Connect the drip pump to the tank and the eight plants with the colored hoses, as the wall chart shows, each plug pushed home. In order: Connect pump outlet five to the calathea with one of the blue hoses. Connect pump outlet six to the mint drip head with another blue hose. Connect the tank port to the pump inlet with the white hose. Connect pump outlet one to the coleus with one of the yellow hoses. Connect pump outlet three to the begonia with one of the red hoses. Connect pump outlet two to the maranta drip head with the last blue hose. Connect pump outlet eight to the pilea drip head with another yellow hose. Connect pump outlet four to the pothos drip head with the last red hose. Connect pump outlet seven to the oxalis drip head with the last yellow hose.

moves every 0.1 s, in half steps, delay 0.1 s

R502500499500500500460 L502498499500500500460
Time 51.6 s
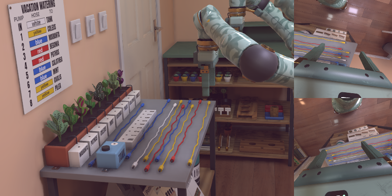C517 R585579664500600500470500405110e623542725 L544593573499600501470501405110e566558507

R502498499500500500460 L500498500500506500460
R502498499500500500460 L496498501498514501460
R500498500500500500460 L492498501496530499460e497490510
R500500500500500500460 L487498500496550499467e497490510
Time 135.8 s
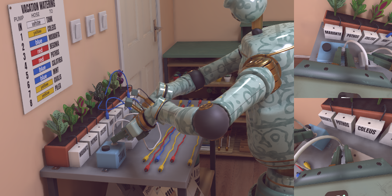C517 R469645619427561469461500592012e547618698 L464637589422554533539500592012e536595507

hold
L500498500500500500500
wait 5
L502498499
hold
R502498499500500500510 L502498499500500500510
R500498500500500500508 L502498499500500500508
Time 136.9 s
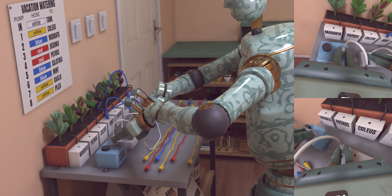C517 R469645619428562469461500592012e546617698 L464637589423554533539500592012e536595507

hold
hold
R502500499
R509494501 L506492498501500502500
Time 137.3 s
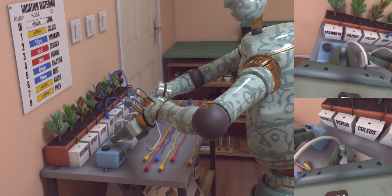C517 R469645618428562469461500592020e546617698 L464636589423554533539500592020e536595507

R517482507 L513480494
R534460514 L529460486
R551438522 L550438478
R563430534504500499500 L561430474496502499500
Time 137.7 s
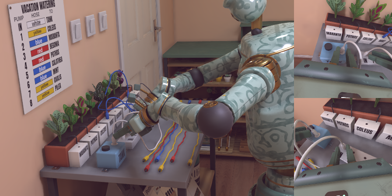C517 R474640620428562469461500592020e547616701 L468631587422553533539500592020e539593505

R569432545509496495500 L560434479491506497500
R563452560515492487500 L549456489481512492500
R553476573523488480500 L535480497470518486500
R546494584528484474500 L523500505463524482500
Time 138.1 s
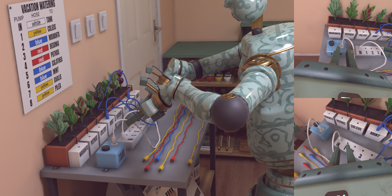C517 R489627633434570472456495590020e548608715 L480619584428561531546509588020e546586499

R544502591531482471500 L516510510460528479500
R543504595535482470500e518452555 L514514510457528478500
R543506595535482470500 L513512508457528478500
R543506595535480470500 L513512506457528478500
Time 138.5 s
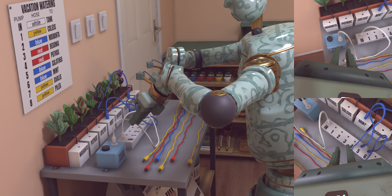C517 R496628650450584480445486582020e550600724 L483622585442577525563524574020e540585503

R544504597535480470500 L513512506458528480500
R544502599535480470500 L513512506458528480500
R544502599535482470500 L513510506458528480500
R544502599534482468500 L512510505456528480500
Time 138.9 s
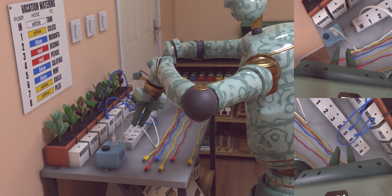C517 R505629670469595496431480569020e555591734 L485624587458590510580532551020e530583512

R544502597534482468500 L512510505456526480500
R542500598533482471500 L512508505458526480500
R542498600533482471500 L512508505458528480500
R542502600535482470500 L510510505458528480500
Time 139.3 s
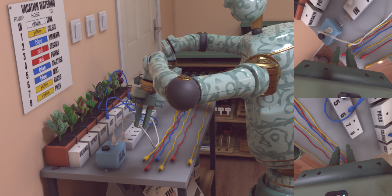C517 R515629693491598519417482553020e562581741 L488627588473595485594530519020e518578526

R542510598535482470500 L511518507458526480500
R541524596533482471500 L511532509458526480500
R541540596533482471500 L512546513458528480500
R540554592533482473500 L513558515460526481500
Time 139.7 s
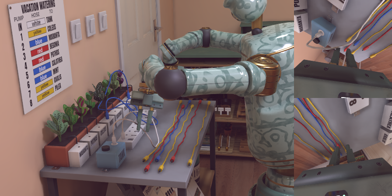C517 R522632710505593538409488540020e566579745 L490632590481591464598519496020e513576537

R540562592531482473500 L513566515463526482500
R535558583526486477500 L509560510468522485500
R529548572520490483500 L506548500475516489500
R521534552512494490500 L502532493486510494500
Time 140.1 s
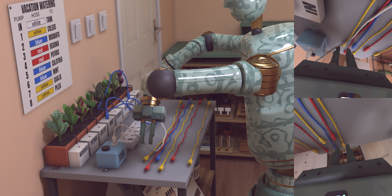C517 R530645728515581556404498528020e570584748 L491645592484581444597503476020e507580552

R512520532505496496500 L501518489
R507508517 L499506490
R504502505
hold
